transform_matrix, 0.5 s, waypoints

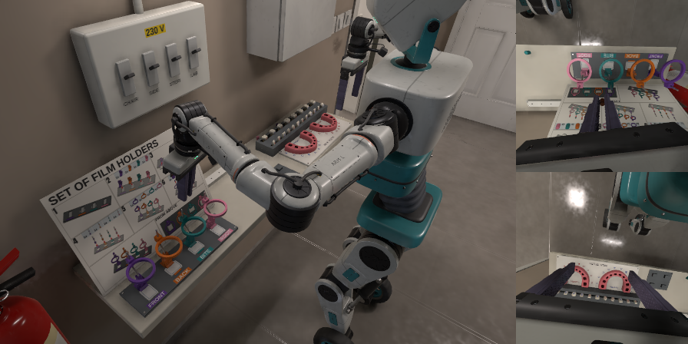R 290 -200 222, 0 0 -100, 0 100 0, 128. L 433 508 180, 21 3 -98, -15 99 -1, 12. Base. Camera -111 930 795, 45 -63 -63, -81 -59 2
right matrix: -1.000 0.000 0.000 0.290 0.000 1.000 0.001 -0.200 0.000 0.001 -1.000 0.222; gripper: 0.128
left matrix: -0.966 -0.153 0.210 0.433 -0.151 0.988 0.026 0.508 -0.212 -0.007 -0.977 0.180; gripper: 0.012
base: 0.000 0.000 0.000

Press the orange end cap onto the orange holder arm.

left matrix: -0.976 -0.008 0.217 0.416 -0.007 1.000 0.005 0.614 -0.217 0.003 -0.976 0.177; gripper: 0.000
